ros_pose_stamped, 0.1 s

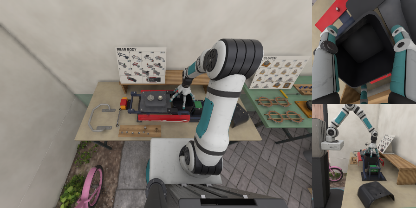R 532 -31 195, -4 -2 -100, 100 0 -4, 158, tips 0 -98 143, 96 -31 141, 53 74 146, -53 73 147, -97 -31 140. Base. Head 0 57. Camera 12 187 906, 54 0 -84, 0 -100 0
pose: {position: {x: 0.5319, y: -0.0310, z: 0.1946}, orientation: {x: -0.707, y: -0.707, z: 0.020, w: 0.009}}
gripper: {position: 0.1581}
thumb: {thumb_x: 0.0000, thumb_y: -0.0985, thumb_z: 0.1425}
index: {index_x: 0.0957, index_y: -0.0306, index_z: 0.1408}
middle: {middle_x: 0.0534, middle_y: 0.0737, middle_z: 0.1463}
ring: {ring_x: -0.0531, ring_y: 0.0732, ring_z: 0.1468}
little: {little_x: -0.0969, little_y: -0.0309, little_z: 0.1403}
base: {forward: 0.0000, left: 0.0000, turn_left: 0.000}
head: {pan: 0.001, tilt: 0.996}

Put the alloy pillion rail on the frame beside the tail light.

pose: {position: {x: 0.5320, y: -0.0286, z: 0.2012}, orientation: {x: -0.705, y: -0.709, z: 0.020, w: 0.009}}
thumb: {thumb_x: 0.0000, thumb_y: -0.0979, thumb_z: 0.1425}
index: {index_x: 0.0955, index_y: -0.0306, index_z: 0.1409}
middle: {middle_x: 0.0527, middle_y: 0.0726, middle_z: 0.1465}
ring: {ring_x: -0.0528, ring_y: 0.0732, ring_z: 0.1468}
little: {little_x: -0.0968, little_y: -0.0312, little_z: 0.1404}
base: {forward: -0.0001, left: 0.0000, turn_left: 0.000}
